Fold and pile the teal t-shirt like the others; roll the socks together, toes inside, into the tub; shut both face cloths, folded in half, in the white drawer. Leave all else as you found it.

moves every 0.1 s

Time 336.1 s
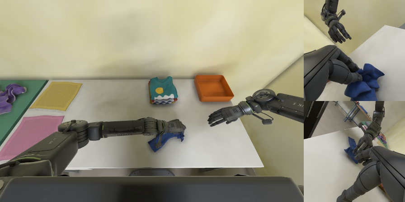C556 R583635310483598497403483483081t513489603i518589604m503590605r490590602l476588586e624556257 L536650305548587508414549485003t512469606i516454607m503454607r489462602l477460592e424607287 E500554

L487497498502501489500
L487498498502501489500
L487499498502501490500
L487500498501501491500
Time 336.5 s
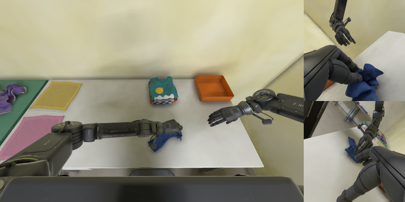C556 R583635310483599497403483483081t513489603i518589604m503590605r490590602l476588586e624556257 L533650305557581509420558487003t512469606i516454607m503454607r489462602l477460592e420607285 E500554

L486501498501501491500
L486502499501501491500
L485503498501501491500
L486504499501501492500
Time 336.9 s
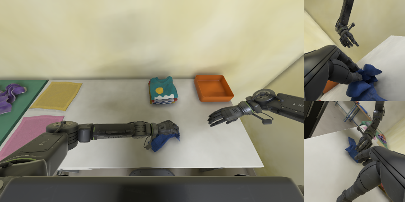C556 R583635310483599497403483483081t513489603i518589604m503590605r490590602l476588586e624556257 L529650304566574509426567489002t512469606i516454607m503454607r489462602l477460592e416605285 E500554

L488505498501501494500
L491505499501501496500
L495506498
L497506499
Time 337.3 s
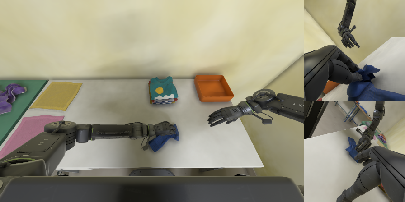C556 R583635310483599497403483483081t513489603i518589604m503590605r490590602l476588586e624556257 L526652304570571509429570490002t512469606i516454607m503454607r489462602l477460592e414605284 E500554

L499506499500500499500
L499507499
L499507499
hold
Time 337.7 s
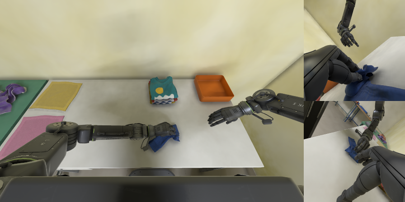C556 R583635310483599497403483483081t513489603i518589604m503590605r490590602l476588586e624556257 L526654304570571509430571490002t512469606i516454607m503454607r489462602l477460592e415605284 E500554

L499502499
hold
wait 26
Lt503479492i501513495m500507496r500498500l499499500
L499499499t502491496i501503498m500500497r499490501l498493501
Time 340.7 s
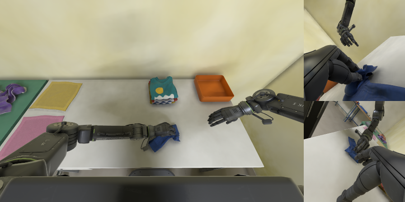C556 R583635310483599497403483483081t513489603i518589604m503590605r490590602l476588586e624556257 L526655304570571509430571490003t512469606i517454607m503454607r489462602l477460592e416606284 E500554

L499498499500500501500t501506499i501491500m500490499r499483500l498484501
L499497499t500511499i499488499m501489499r499483500l500484500
Lt500513499i499488498m501490499r501489500
L498498499500500501500t500509500i500494499r501494500l501494499
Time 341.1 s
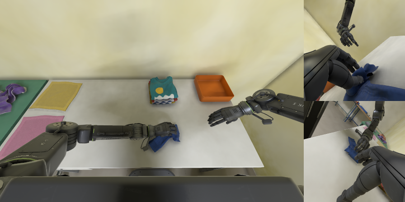C556 R583635310483599497403483483081t513489603i518589604m503590605r490590602l476588586e624556257 L526654304569571509429570490021t513477604i518443606m503443606r488444603l476444592e415605284 E500554

L496498499500500502500t500503500m500499500l501496500
L493498498i500501500
L490498497500500502500
L488498497500500502500
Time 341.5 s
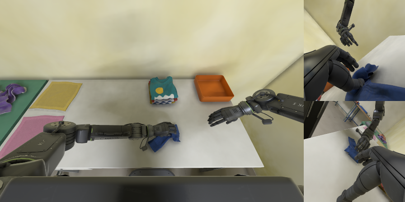C556 R583635310483599497403483483081t513489603i518589604m503590605r490590602l476588586e624556257 L524654304568573509428568490026t513480604i518442605m504442606r489442603l477440592e414605284 E500554

L487497497500500503500
L486497497499500504500
L485496497499499506500
L485495497499499508500
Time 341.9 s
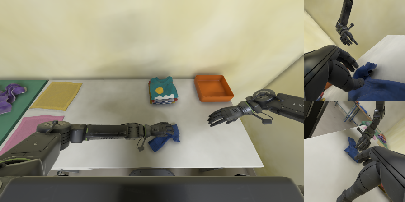C556 R583635310483599497403483483081t513489603i518589604m503590605r490590602l476588586e624556257 L520653303564576509425565489025t513480604i518442605m504442606r489442603l477440592e410602284 E500554

L489492497499499509500
L493490497498499511500
L498486498497499514500
L500482498497499518500
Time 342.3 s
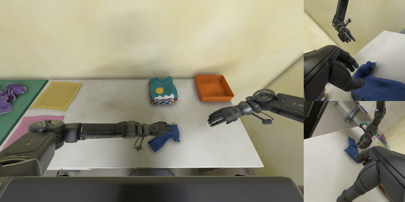C556 R583635310483599497403483483081t513489603i518589604m503590605r490590602l476588586e624556257 L517651302555583508418555487025t513480604i518442605m504442606r489442603l477440592e406600284 E500554

L501480498497499520500
L502478498497499521500
L502480498497499520500
L504482499497499519500
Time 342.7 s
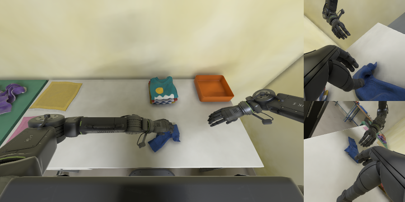C556 R583635310483599497403483483081t513489603i518589604m503590605r490590602l476588586e624556257 L517645302534594505408535484025t513480604i518442605m504442606r489442603l477440592e408597288 E500554

L506485499497499517500
L508486499497499516500
L511487498497499515500
L512489498498499514500
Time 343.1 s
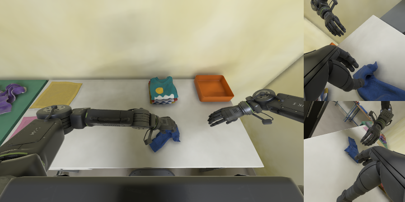C556 R583635310483599497403483483081t513489603i518589604m503590605r490590602l476588586e624556257 L519640302516599502403516482025t513480604i518442605m504442606r489442603l477440592e415593295 E500554

L509492498499499510500
hold
hold
hold
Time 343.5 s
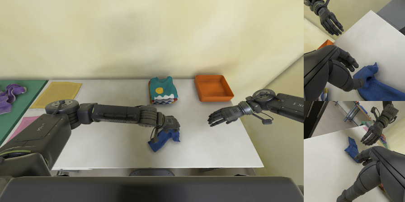C556 R583635310483599497403483483081t513489603i518589604m503590605r490590602l476588586e624556257 L521638302507600501402507481025t513480604i518442605m504442606r489442603l477440592e420591299 E500554

hold
hold
hold
hold
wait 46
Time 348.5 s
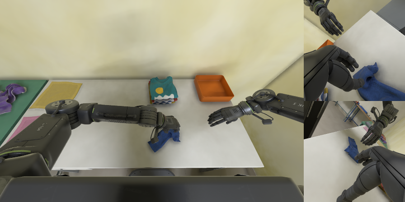C556 R583635310483599497403483483081t513489603i518589604m503590605r490590602l476588586e624556257 L521638302507600501402507481025t513480604i518442605m504442606r489442603l477440592e421591299 E500554

L503501501499500502500t500501500i500498500m500498499r500498500l500498500
L506502503499499504500t500502500m500497499r500497500l500497500
L511504506498499507500i500498500m500497500
L513505507498498509500
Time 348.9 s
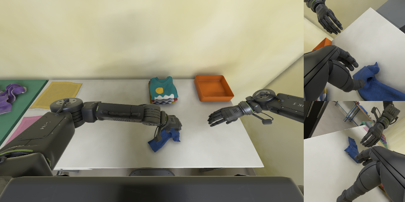C556 R583635310483599497403483483081t513489603i518589604m503590605r490590602l476588586e624556257 L524639303502600500402502480029t513481604i518440605m503439605r489439603l477438592e424591300 E500554

L516507508498498511500t500501500
L516509507498498512500
L516512506498498512500
L515514505498498511500
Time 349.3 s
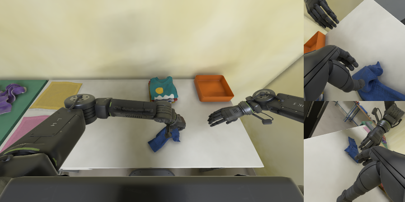C556 R583635310483599497403483483081t513489603i518589604m503590605r490590602l476588586e624556257 L529643305488599497403488478030t513482604i518440605m503439605r489439603l477437592e435590303 E500554

L513516503498498510500
L511517502498499508500
L508516501499499507500
L506514500499499506500
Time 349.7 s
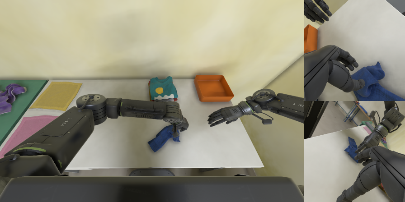C556 R583635310483599497403483483081t513489603i518589604m503590605r490590602l476588586e624556257 L532648306479598494405478477030t513482604i518440605m503439605r489439603l477437592e444590304 E500554

L504509500
hold
hold
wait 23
L499503499
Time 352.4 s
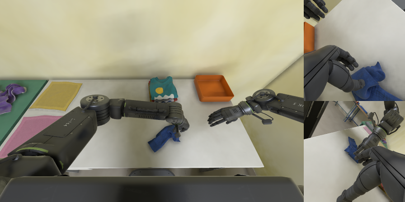C556 R583635310483599497403483483081t513489603i518589604m503590605r490590602l476588586e624556257 L533650306476597494406476477030t513482604i518440605m503439605r489439603l477437592e447591303 E500554

L499508499
L499511499
L499512499
L500512499
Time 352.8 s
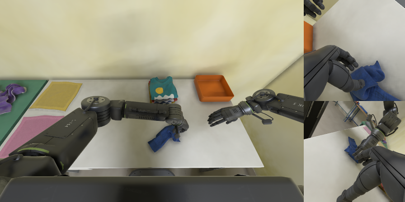C556 R583635310483599497403483483081t513489603i518589604m503590605r490590602l476588586e624556257 L533653307476597494406476477030t513482604i518440605m503439605r489439603l477437592e447592303 E500554

L500513499
L499513499
L499511499
L499508499
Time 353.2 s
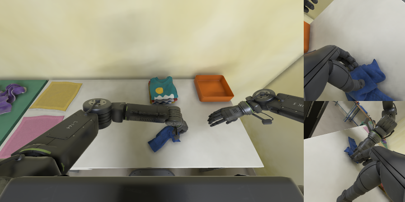C556 R583635310483599497403483483081t513489603i518589604m503590605r490590602l476588586e624556257 L533657306476597494406476477030t513482604i518440605m503439605r489439603l477437592e448594301 E500554

hold
hold
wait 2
L498500499500500498500t500495500i500504500m500505500r500506500l500503500
L496500498501500496500
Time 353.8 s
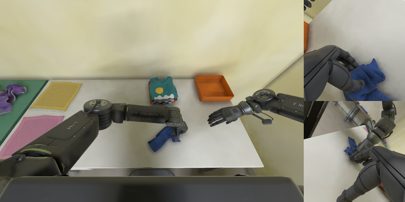C556 R583635310483599497403483483081t513489603i518589604m503590605r490590602l476588586e624556257 L533659306477597494406476477030t512482604i518440605m503440605r489440603l477438592e448595301 E500554

L495500498502500494500t500495500i500504500m500505500r500506500l500504500
L494500498502500492500t501495500i500504500m500506500r500506499l500505500
L495500498502500492500t501495500i500504500m500505500r500506500l500505500
L494500498502500491500t501495500i500504500m500506500r500506500l500505500
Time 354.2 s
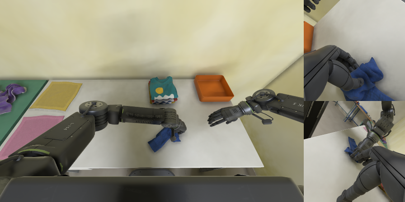C556 R583635310483599497403483483081t513489603i518589604m503590605r490590602l476588586e624556257 L532658306484599496404483477019t512478605i518445605m503447606r489448602l477443592e443596300 E500554

L495501498502500491500t501495500i500505500m500506500r500505500l500506500
L495501498502500491500t501494500i500505500m500506500r500506500l500506500
L495500498502500490500t501494500i500505500m500506500r500506500l500506500
L495500498502500490500t501494500i500505500m500506499r500506500l500506499
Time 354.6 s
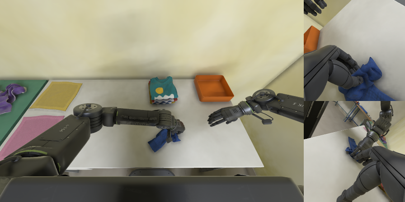C556 R583635310483599497403483483081t513489603i518589604m503590605r490590602l476588586e624556257 L531658306493600498403493476010t512474605i518451605m503453606r489454603l476450592e438598299 E500554

Lt501493499i500505500m500507499r500506499l500506499
L498501499501500496500i500506500m500507499r500506499l500506500
Lt501497499i500507499m500507499l501505500
Li500508498l501505500
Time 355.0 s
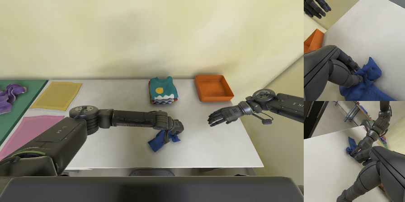C556 R583635310483599497403483483081t513489603i518589604m503590605r490590602l476588586e624556257 L531657306499600499403499476006t512473605i518454606m503456607r489460602l476457592e435599297 E500554

L499502499t501494499i500504499m500504498
Lt501487497i499506498m501504497
Lt502480493i499509496m501506496
Lt503476491i498513495m501508496
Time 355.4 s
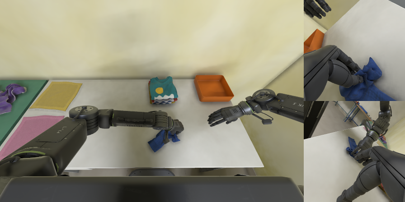C556 R583635310483599497403483483081t513489603i518589604m503590605r490590602l476588586e624556257 L531658306500600499403499476004t512473605i518456606m503457606r489461602l477461592e435599297 E500554

hold
hold
Li501512495
Lt503477492
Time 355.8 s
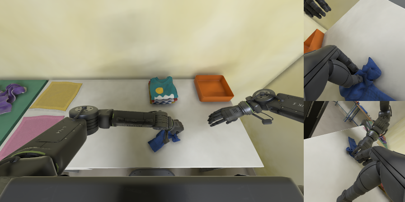C556 R583635310483599497403483483081t513489603i518589604m503590605r490590602l476588586e624556257 L531658306500600499403499476003t512473605i515456606m502457607r489461602l477461592e435599297 E500554

Li501512495
hold
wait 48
L499499499501500497500e497499500
L498496499501500495500
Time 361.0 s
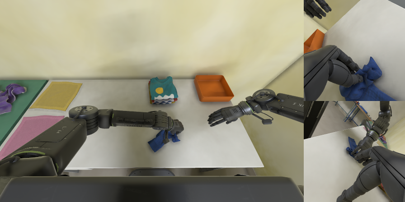C556 R583635310483599497403483483081t513489603i518589604m503590605r490590602l476588586e624556257 L531657306501600500403501476003t512472605i518456606m502457607r489461602l477461592e435599297 E500554

L497494498502500492500
L495492498502500491500
L495491498503500490500
R499499499 L494491498503500490500
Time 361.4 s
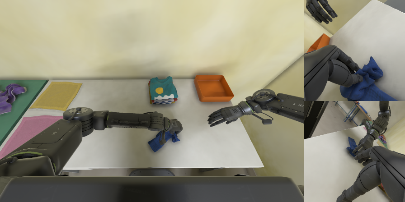C556 R583635310483599497403483483081t513489603i518589604m503590605r490590602l476588586e624556257 L530655306510599502403511477003t513472605i518455606m502457607r489461602l477461592e430600296 E500554

L494491498503500489500
L492491498503500488500
L491491497503500487500
L489491496503500486500
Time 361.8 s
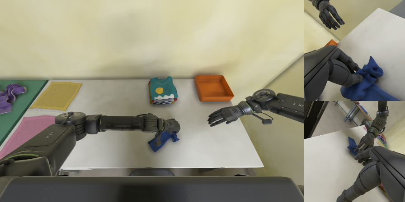C556 R583635310483598497403483483081t513489603i518589604m503590605r490590602l476588586e624556257 L528652305523597505406524477003t513472605i518455606m502457607r489461602l477461592e423601292 E500554

L487492496503500485500
L486492496504500484500
L486494496504499484500
L486496495504499485500
